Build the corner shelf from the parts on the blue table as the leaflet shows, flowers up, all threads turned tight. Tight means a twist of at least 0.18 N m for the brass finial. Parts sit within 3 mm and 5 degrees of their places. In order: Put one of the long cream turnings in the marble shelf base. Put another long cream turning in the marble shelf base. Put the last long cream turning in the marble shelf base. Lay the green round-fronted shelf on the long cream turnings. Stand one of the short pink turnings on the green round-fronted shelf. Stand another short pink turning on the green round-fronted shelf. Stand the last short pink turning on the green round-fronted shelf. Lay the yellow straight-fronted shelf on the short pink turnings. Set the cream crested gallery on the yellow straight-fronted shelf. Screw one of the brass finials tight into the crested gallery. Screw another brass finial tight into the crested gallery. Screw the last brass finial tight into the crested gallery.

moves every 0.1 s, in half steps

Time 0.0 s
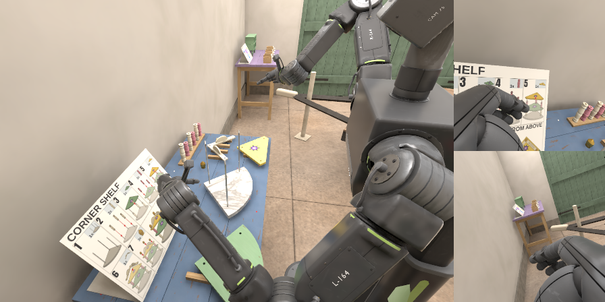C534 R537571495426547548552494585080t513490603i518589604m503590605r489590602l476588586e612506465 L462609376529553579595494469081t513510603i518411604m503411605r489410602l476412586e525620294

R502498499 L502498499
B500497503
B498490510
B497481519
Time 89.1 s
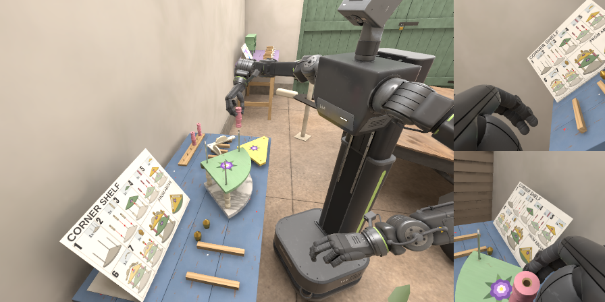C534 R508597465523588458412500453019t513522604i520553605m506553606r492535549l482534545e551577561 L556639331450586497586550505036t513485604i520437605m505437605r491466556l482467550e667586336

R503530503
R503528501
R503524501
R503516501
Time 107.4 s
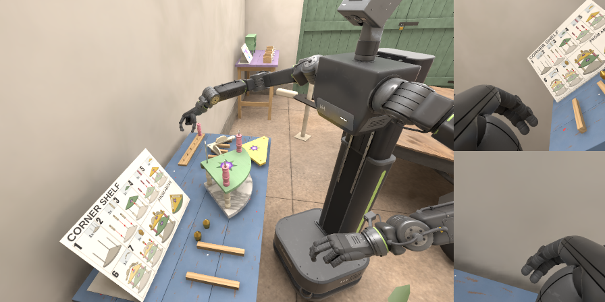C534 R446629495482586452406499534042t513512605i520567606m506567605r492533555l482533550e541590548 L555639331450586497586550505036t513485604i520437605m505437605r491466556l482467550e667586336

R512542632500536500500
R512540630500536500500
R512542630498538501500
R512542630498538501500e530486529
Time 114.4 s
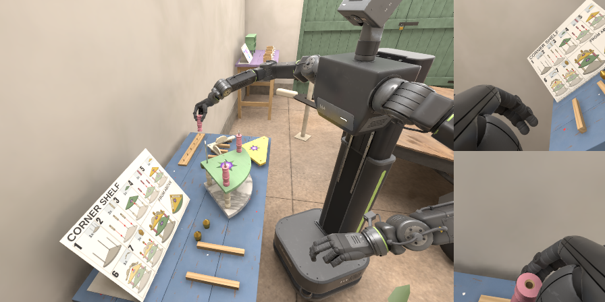C534 R459623508478585452409500541017t513522605i520550606m506554606r492533550l482533545e553580562 L555639331450586497586550505036t513485604i520437605m505437605r491466556l482467550e667586336

R522438375498458501500
R524438374498458501500
R524436374498458501500
R522436375500458500500
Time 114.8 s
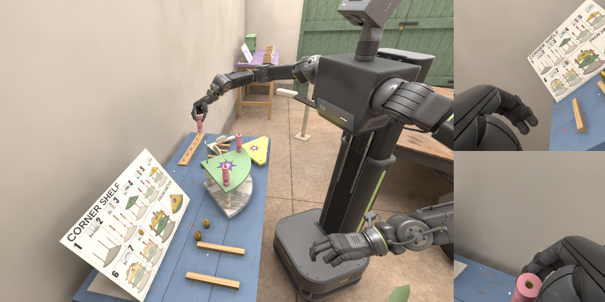C534 R463612487490585448402500518017t513522605i520550606m506554606r492533550l482533545e546582557 L555639331450586497586550505036t513485604i520437605m505437605r491466556l482467550e667586336

R522438375500458500500
R522438375500458500500
R522438375498458501500
R523438378497460499500
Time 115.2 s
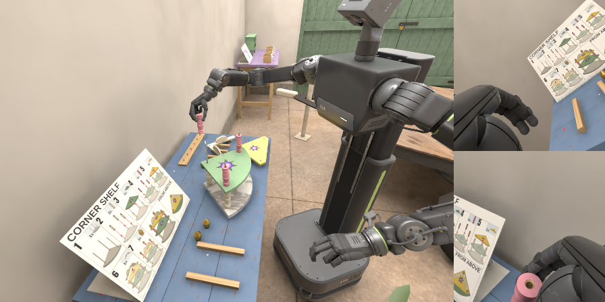C534 R466602465503585447400500493017t513522605i520550606m506554606r492533550l482533545e536585546 L555639331450586497586550505036t513485604i520437605m505437605r491466556l482467550e667586336

R522442385497462499500
R521450401500468500500
R516460422500474500500
R510472447498482501500
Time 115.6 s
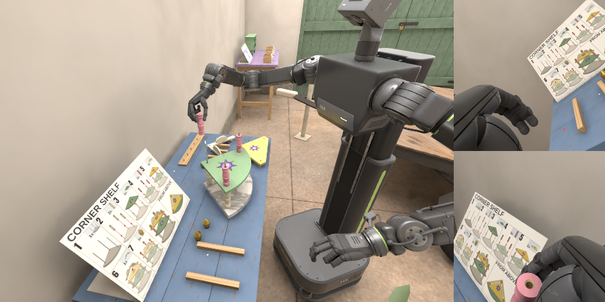C534 R470594447514585449404500473017t513522605i520550606m506554606r492533550l482533545e528584533 L555639331450586497586550505036t513485604i520437605m505437605r491466556l482467550e667586336

R507484472498490501500
hold
hold
hold
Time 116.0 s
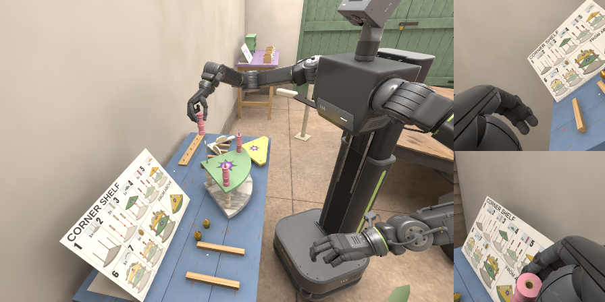C534 R470592443516585449405500469017t513522605i520550606m506554606r492533550l482533545e526584531 L555639331450586497586550505036t513485604i520437605m505437605r491466556l482467550e667586336

hold
hold
R501500504
R502500506t502509498m499495498r500501499l500501499
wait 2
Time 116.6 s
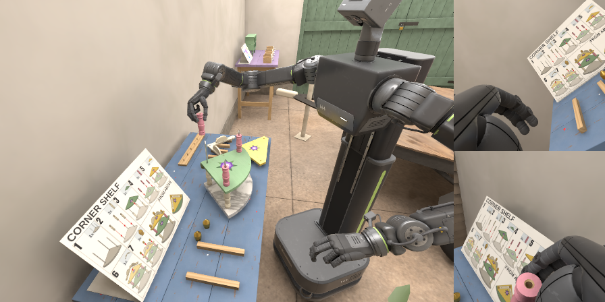C534 R470592444516585449405500469017t513522605i520550606m505554606r492534549l482534544e526584531 L555639331450586497586550505036t513485604i520437605m505437605r491466556l482467550e667586336

hold
R507512502504500500500r500501499e501498504
R513524501510500503500e501498504
R513532501511500502500
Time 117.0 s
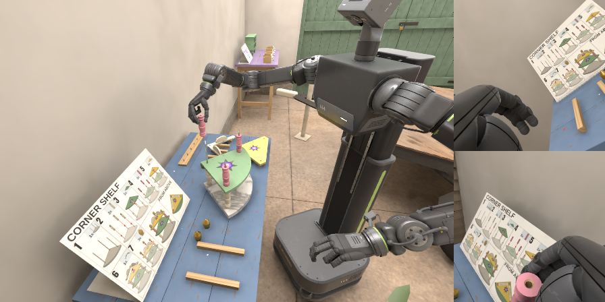C534 R471594444516586452405500469017t514522605i520550606m505554606r492535548l482534544e526584531 L555639331450586497586550505036t513485604i520437605m505437605r491466556l482467550e667586336

R511532502509500501500
R508530504
R505528502
R503526503
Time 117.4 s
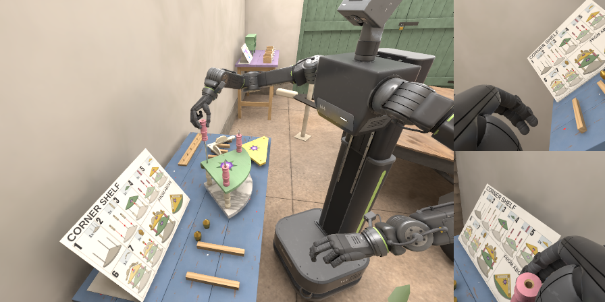C534 R472600444515588454405501469017t514522605i520550606m505554606r492535548l482534544e527585532 L555639331450586497586550505036t513485604i520437605m505437605r491466556l482467550e667586336

R501526502
Rt500509498m500496498r499501500
R501508502
hold
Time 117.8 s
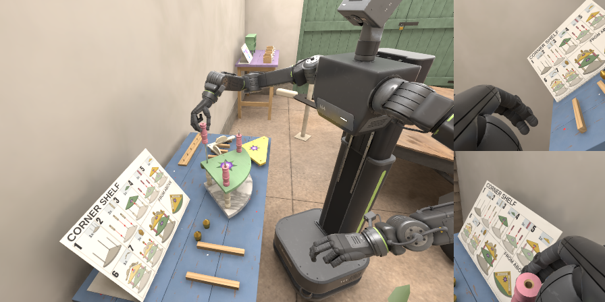C534 R472603444516588454405501469017t513522605i520550606m505554605r491536548l482534544e528587532 L555639331450586497586550505036t513485604i520437605m505437605r491466556l482467550e667586336

hold
hold
R503516501
R501538502
R501568502
